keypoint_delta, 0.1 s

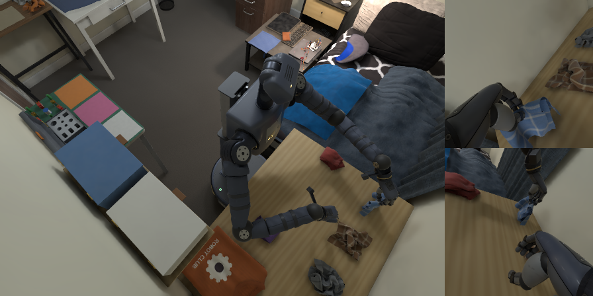R 467 1217 221, 4 100 0, 99 -4 11, 41, tips 15 19 124, 21 75 125, 4 75 126, -13 75 122, -27 77 109. L 757 1203 281, 10 97 -22, -38 24 89, 0, tips 16 -43 123, 22 -57 126, 4 -57 125, -13 -52 122, -28 -54 109. Base. Camera 1310, -3 90 44, 100 3 0

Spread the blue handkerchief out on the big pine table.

R500500500495500500504500501t500500500i500500500r500499500l500500500 L495513510503499494503498494t504473486i498519492m500508496r500500500l500500500 B500500500
